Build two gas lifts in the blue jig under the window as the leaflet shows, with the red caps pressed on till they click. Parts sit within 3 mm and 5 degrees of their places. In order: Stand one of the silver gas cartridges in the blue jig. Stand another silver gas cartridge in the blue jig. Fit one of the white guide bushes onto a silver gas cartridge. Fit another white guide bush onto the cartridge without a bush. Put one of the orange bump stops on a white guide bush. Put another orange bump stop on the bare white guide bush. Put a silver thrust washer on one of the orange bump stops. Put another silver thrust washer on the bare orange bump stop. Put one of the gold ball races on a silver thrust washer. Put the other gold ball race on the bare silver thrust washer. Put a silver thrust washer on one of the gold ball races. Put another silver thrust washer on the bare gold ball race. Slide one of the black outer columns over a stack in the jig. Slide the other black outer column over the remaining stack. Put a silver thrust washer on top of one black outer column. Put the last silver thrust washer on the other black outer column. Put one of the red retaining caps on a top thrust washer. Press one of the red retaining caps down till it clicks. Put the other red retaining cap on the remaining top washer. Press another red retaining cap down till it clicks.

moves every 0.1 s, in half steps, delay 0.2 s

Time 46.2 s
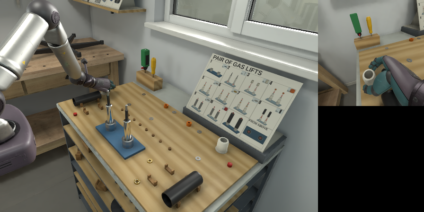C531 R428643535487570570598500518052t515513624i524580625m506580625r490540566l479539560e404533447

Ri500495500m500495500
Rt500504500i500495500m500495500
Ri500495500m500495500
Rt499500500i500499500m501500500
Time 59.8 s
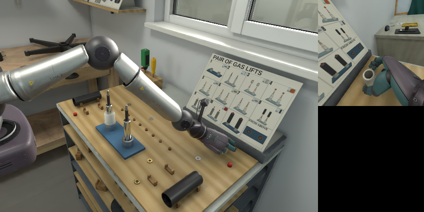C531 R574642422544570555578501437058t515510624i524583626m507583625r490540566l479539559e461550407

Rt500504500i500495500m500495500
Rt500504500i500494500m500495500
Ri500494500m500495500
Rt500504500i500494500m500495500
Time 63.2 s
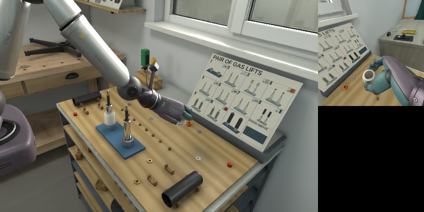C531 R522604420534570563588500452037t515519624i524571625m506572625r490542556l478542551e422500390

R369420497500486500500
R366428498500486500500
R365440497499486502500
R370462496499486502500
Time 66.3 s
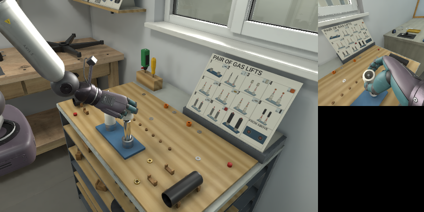C531 R477606420523572566594500467037t515519624i524571625m506572625r490542556l478542551e403493381

R498568499
R498580499
R499586497
R499584497
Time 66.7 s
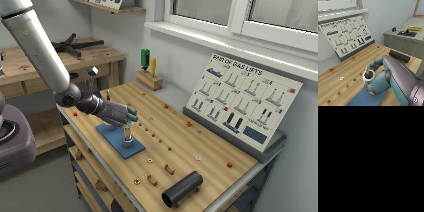C531 R476616420523572566594500467037t515519624i524571625m506572625r490542556l478542551e418498386

R499568497
R498550499
R498528499
hold
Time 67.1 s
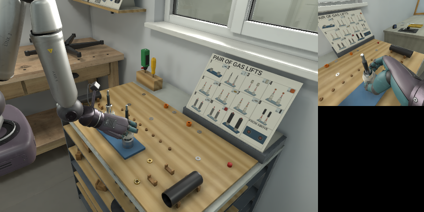C531 R477627420523572566594500467037t515519624i524571625m506572625r490542556l478542551e431505390

hold
hold
hold
Rt500509499i499495500m500496499
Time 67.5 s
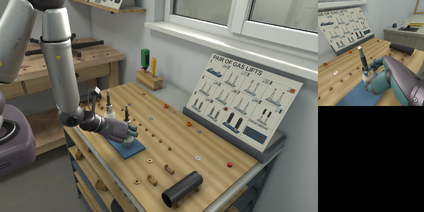C531 R477631420523572566594500467037t515519624i524571625m506572625r490542556l478542551e435509392

Rt499500500i499500500m500499500
Rt500498500i500502500m500502500
R498500499t500496500i500504500m500504500
Rt500494500i500508500m500508500r500499502l500499501
Rr500497503l501497503
Rt500498500m500504500r500499506l500499504
Rr500500504l500499503
Rt500501500r500499503l500501504
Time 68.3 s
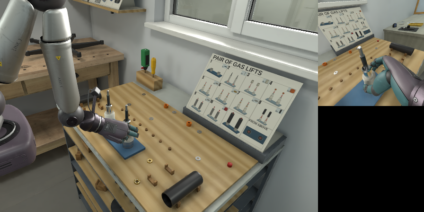C531 R477631420523572566594500467052t515513624i524579626m506580625r490541558l478540552e435509392

Rr500500502
R496490491r500500502
R492476476r500500502l500500501
R500462455497498501500r500500502
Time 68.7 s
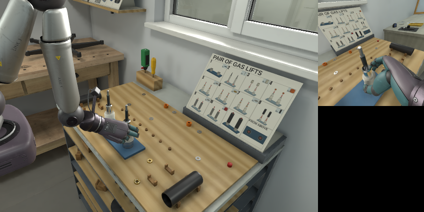C531 R477631420523572566594500467053t515513624i524580626m506581625r490539563l478540557e435509392

R517456432490494501500r500500502l500499501
R551462428482488503500t500505500i500495500m500495500l501499502
R588474440475484503500
R617486472470480502500t500505500i500495500m500495500
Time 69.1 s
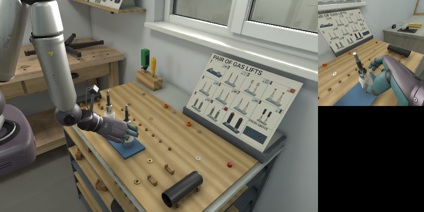C531 R477626414522573565595500468053t515513624i524580626m506581625r490540565l478540558e430504387

R630494511467480503500t500501500i500499500m500499500
R632500550466478502500t500507499i500495499m500496499r500501499l500500499
R622502580466480502500t500502500i500498500m500498500r500501500l500499500
R612506600466480502500t500507499i500495499m500496499r500500499l500500499
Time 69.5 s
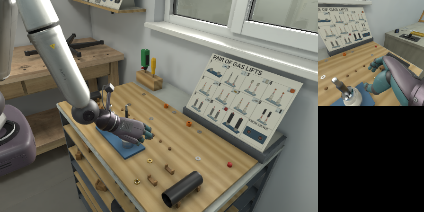C531 R495624409514583554598497479042t515518624i524575626m506575625r490540566l479539560e428503383

R606510610467480500500t500499500i500501500m500500501r500500501l500500501
R600514615468480501500m500501500
R596516618468480501500
R593520618468480501500
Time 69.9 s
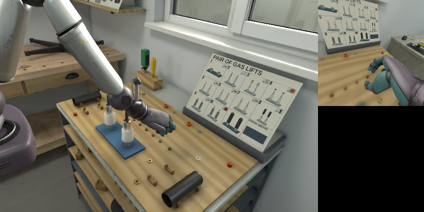C531 R511626421508591541599496489033t515523624i524571625m506572625r490540565l479539559e433507390

R591522622467478500500
R589528621467478500500e556586564
R588532620468480501500e561598557
R582536609468482501500
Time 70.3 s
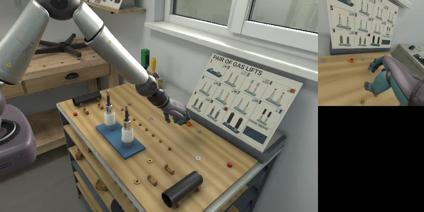C531 R526629439503597525600497502038t515521624i524573625m506574625r490540566l479539560e440516402

R573538598473484502500
R557538579478486500500
R539536551486490500500
R522528528491494499500
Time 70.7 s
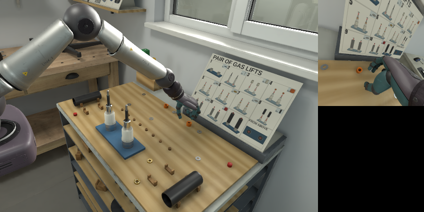C531 R540635457499600507599500513038t515521624i524573625m506574625r490540566l479539560e450532411

hold
R502506504
R500502500
hold
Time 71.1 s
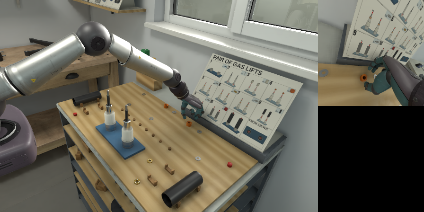C531 R545640463499600500598501517038t515521624i524573625m506574625r490540566l479539560e454542415

hold
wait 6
R497496498
hold
hold
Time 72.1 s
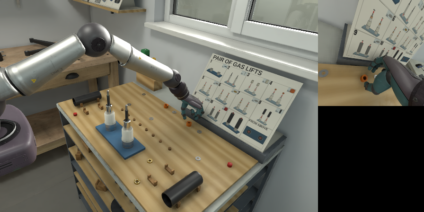C531 R545641463499600500598501518038t515521624i524573625m506574625r490540566l479539560e454543415

hold
hold
R498512499
R498524499
R497538501500498500500
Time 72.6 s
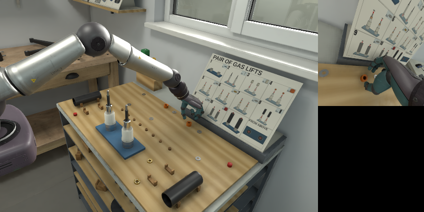C531 R545640463499600500598501518038t515521624i524573625m506574625r490540566l479539560e454543415

R498540499
R498536499
R498528499
hold
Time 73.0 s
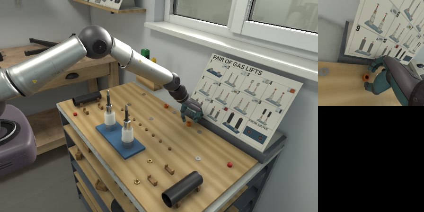C531 R545646464499600500598501518038t515521624i524573625m506574625r490540566l479539560e455546416

R498508499
hold
Rt500504500i500496500m500496500
hold
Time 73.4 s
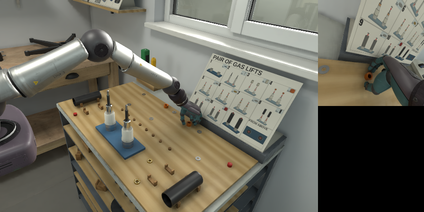C531 R545649464499600500598501518038t515521624i524573625m506574625r490540566l479539560e455548417

Ri500496500m500496500
Rt500503500i500496500m500495500
Ri500496500
Rt500503500i500496500m500495500
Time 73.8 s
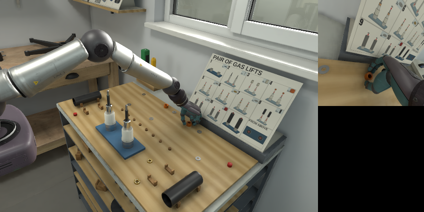C531 R545649464499600500598501518030t515524624i524569625m506569625r490540566l479539560e455548417

Rt500503500i500496500m500495500
Rt500503500i500496500m500495500
Rt500503500i500495500m500495500
Rt500499500i500495500m500501500
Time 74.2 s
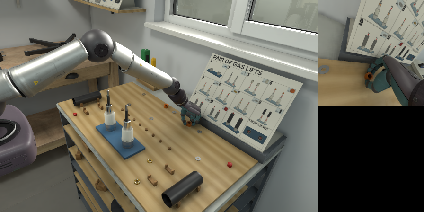C531 R545649464499600500598501518022t515527624i524565625m506564625r490540566l479539560e455548417

Rt499500500i500499500m500499500
Rt500506499i499499499m500497499r500500499l500500499
Rt501512497i499497498m500494498r500500497l501500497
Rt501508498i499498499m500497498
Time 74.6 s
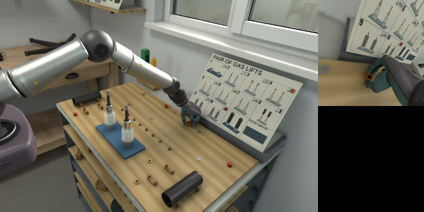C531 R545649464499600500598501518020t515526624i524561626m506562625r490540566l479539560e455548417

Rt501507498i500497499m500496498r500500497l501500497
Rt501508498i499496499m500495498r500500497l501500497
Rt501509498r500500497
Rt500509498r500500497l500500498
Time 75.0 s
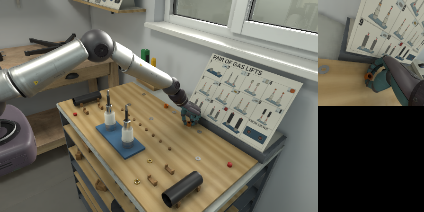C531 R545649464499600500598501518018t515529624i524562625m506561625r490540563l479539557e455548417

Rr500500497l500500498
Rl500500498
Rr500501498l500501498
R498496499
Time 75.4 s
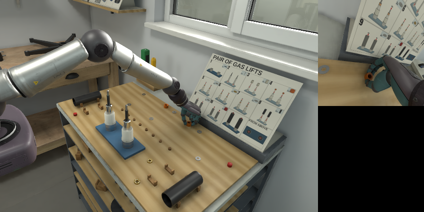C531 R545649464499600500598501518018t515529624i523562625m506561625r490540560l479539554e455548417

R497488498
R495478497r499501499l500501499
R480462490
R463448479
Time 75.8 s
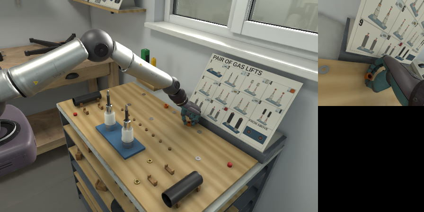C531 R545648464499600500598501518018t515529624i523561625m506561625r491541558l479540552e455548417

R439430469r500501499l500501499
R418418457
R403410451
R397408446
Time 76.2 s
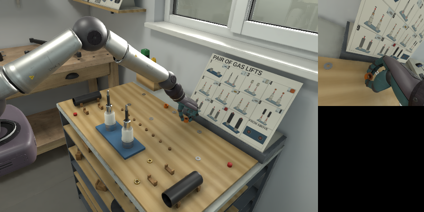C531 R539640461499600500598501518018t515529624i523561625m506561625r490542556l478542551e451539416

R395406445500500500500t501511498i500495499m499494498r500501499
R393406444500498500500t501512497i499494499
R393406444500492500500t501513496i499494498m500493497
R396406444499484502500t501514496i499492498m500492497
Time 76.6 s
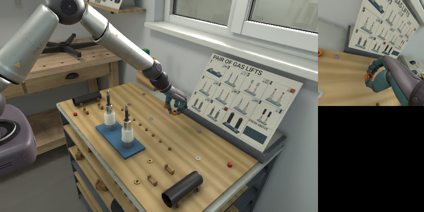C531 R523626453500600501598500518017t515529624i524561625m506561625r490543556l478542551e438520412

R396406444499476502500
R395406441499472502500
R396408436499468502500
R395412434499466502500
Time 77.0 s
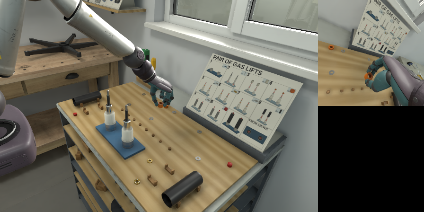C531 R507611444500600501596500526016t516530624i524561626m506561625r490543556l478542551e424504401

R400420427499466502500
R402432423499466502500
R410452422500468500500
R421474424500472500500
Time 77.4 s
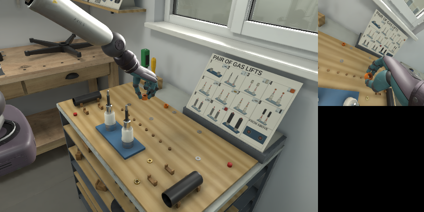C531 R490597434500600501590500543016t515530624i524561626m506561625r490543556l478542551e409494382

R441498439500478500500
R463514458499484502500
R482516477
hold
